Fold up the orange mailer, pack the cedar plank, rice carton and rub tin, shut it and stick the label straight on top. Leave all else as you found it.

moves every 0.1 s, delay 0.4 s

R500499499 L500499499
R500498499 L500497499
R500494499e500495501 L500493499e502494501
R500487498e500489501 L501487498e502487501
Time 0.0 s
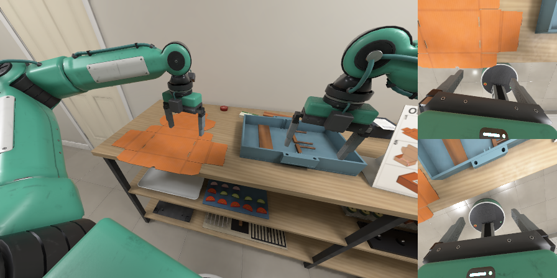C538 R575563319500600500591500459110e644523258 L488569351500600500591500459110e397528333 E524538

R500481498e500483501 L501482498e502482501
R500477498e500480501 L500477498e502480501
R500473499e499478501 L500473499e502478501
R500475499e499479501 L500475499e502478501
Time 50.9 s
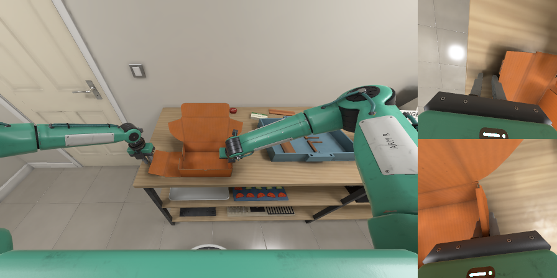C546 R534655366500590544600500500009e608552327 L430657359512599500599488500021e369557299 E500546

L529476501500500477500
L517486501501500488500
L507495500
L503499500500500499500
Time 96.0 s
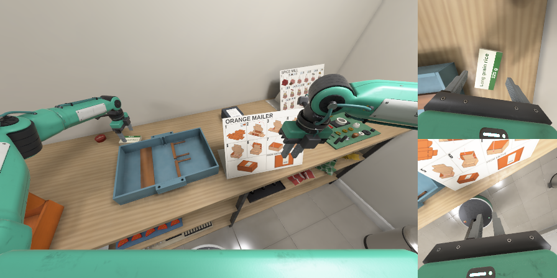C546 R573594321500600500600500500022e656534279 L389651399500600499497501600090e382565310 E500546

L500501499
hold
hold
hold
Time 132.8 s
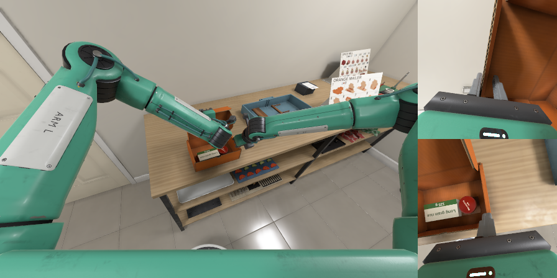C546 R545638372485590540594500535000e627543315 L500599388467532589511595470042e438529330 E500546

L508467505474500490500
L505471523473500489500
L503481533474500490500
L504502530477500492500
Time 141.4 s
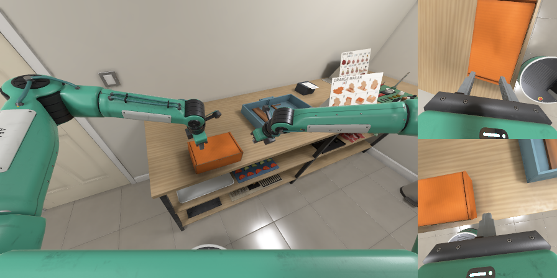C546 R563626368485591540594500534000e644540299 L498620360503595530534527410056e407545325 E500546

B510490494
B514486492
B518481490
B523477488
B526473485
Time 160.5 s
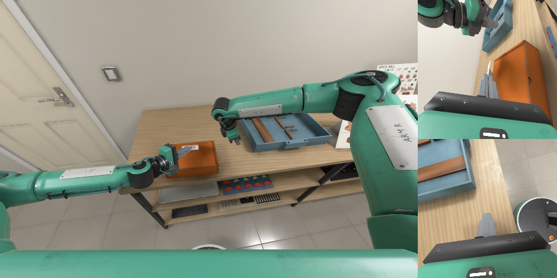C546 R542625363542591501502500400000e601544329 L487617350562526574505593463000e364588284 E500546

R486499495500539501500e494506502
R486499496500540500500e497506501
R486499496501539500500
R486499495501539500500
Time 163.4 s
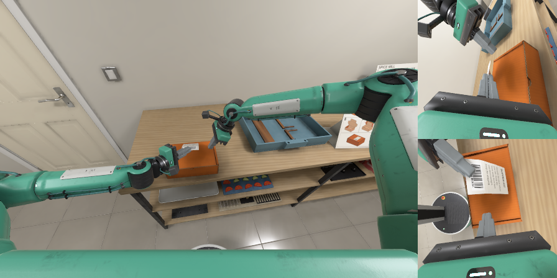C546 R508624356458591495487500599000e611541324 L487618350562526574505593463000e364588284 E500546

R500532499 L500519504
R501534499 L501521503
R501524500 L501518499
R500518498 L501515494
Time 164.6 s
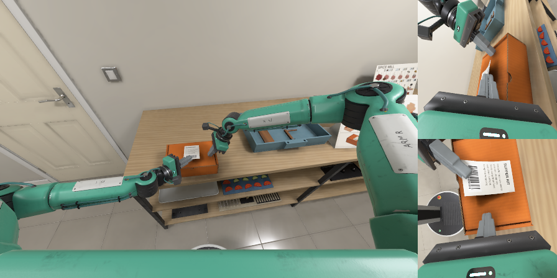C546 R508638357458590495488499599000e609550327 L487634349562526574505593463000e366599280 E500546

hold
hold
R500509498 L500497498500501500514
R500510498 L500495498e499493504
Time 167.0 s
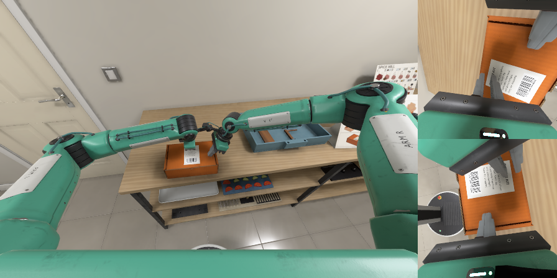C546 R508638357457590495488499599000e609550327 L485636372495591541511542410014e400588318 E500546

L503505472
L504505468
L504505468e499503498
L504505468
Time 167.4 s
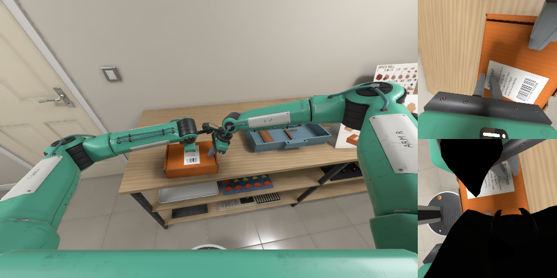C546 R508638357457590495488499599000e609550327 L485637370495590543512543411012e399589318 E500546

L504505469
R500509498 L503505473
R501502499 L502506481498501501500
R501494499 L501506489
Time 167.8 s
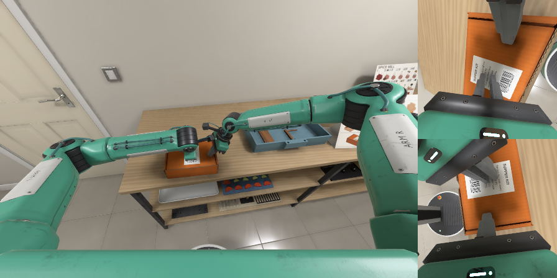C546 R508639357457590495488499599000e609550327 L487637357495590544512544411012e398591316 E500546

R501484499 L501506493
R500473499
R500469498 L501502493
R500471498 L501496493
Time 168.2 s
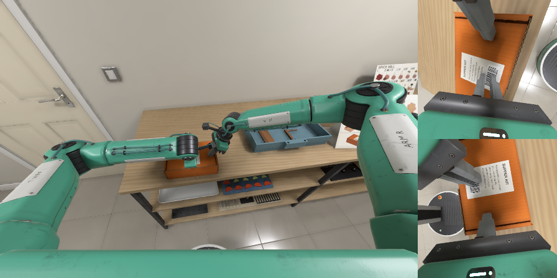C546 R508638356458591495487500599000e609549326 L488638350494590543511544411012e398592315 E500546

R500482499 L501484495
R500494499 L501474497
L501480498
R500499499
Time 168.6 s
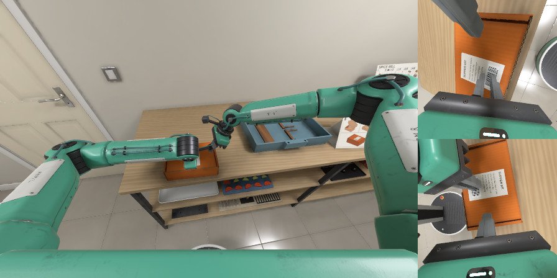C546 R508626356458591495488500599000e611543324 L488637348494590542511543410014e398592315 E500546

hold
hold
hold
hold
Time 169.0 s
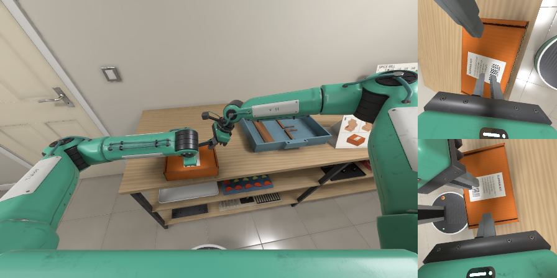C546 R508625356458591495487500599000e611542324 L488630347495591542511542410014e398589317 E500546

R500500499
L499500499
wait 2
R500500499
hold
R511495494500500500540 L487494496500500500540
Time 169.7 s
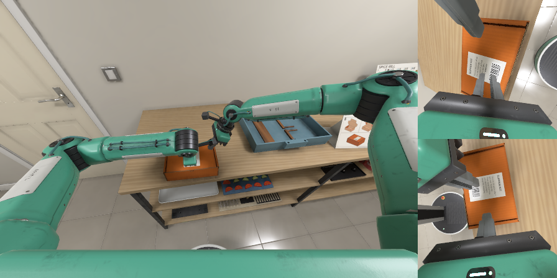C546 R508625356458591495487500599000e611542324 L488630347495591542511542410014e398589316 E500546

R531487483500501500540 L464483489500500500540
R547481475500501500540 L446475483500500499540
R552479471500500500539 L442473481500500499521
R553479472e548492462 L441474481e446476457
R552480474e545494459 L442474483e449474452
R552481474e544498455 L441474484e452474445
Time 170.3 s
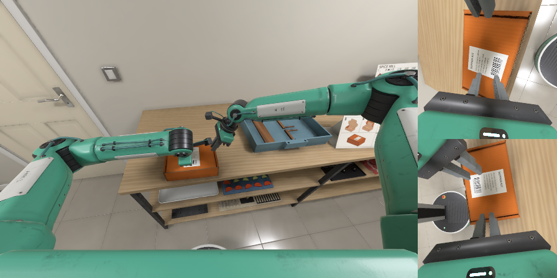C546 R516622352458591495488500599031e622539317 L478626344495591542511542410050e386585309 E500546

R553480473 L440474483e456473439
R541484478 L454479485
R521492488 L477489492
R505499497
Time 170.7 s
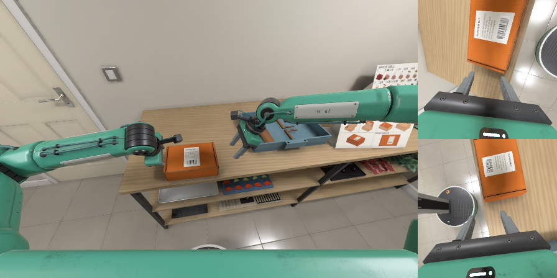C546 R538613341458590496488499599060e643537299 L453615338495591542511543410060e363574288 E500546

L500501503
hold
hold
hold
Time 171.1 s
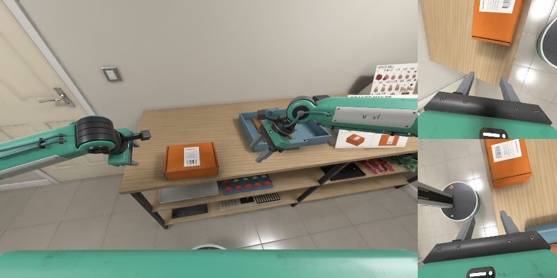C546 R552608335458590496488499599060e652538290 L438608334495590542511543410060e355569276 E500546

R501498497 L500498496
R501498498
hold
L501499499
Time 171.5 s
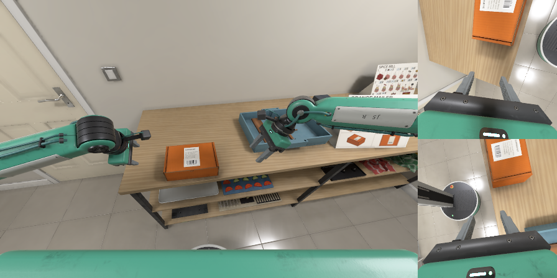C546 R552608335458591495488500599060e652537289 L438608334495591542511542410060e355569275 E500546

hold
hold
L500499499
hold
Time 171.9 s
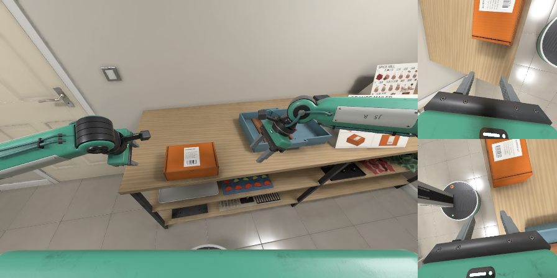C546 R552608334458591495488500599060e652537289 L438608334495591542511542410060e355569275 E500546

hold
hold
hold
hold
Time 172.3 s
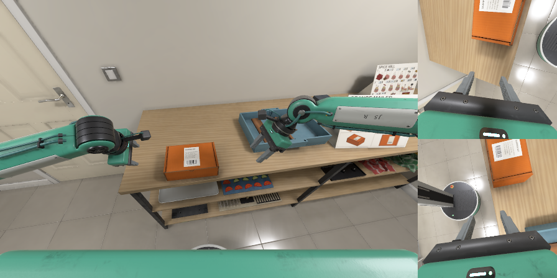C546 R552608334458591495488500599060e652537289 L438608333495591542511542410060e355569275 E500546

hold
hold
hold
hold
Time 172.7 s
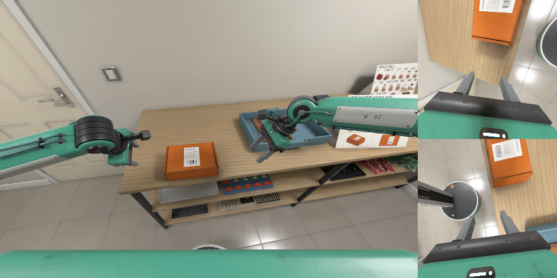C546 R552608334458591495488500599060e652537289 L438608334495591542511542410060e355569275 E500546

done
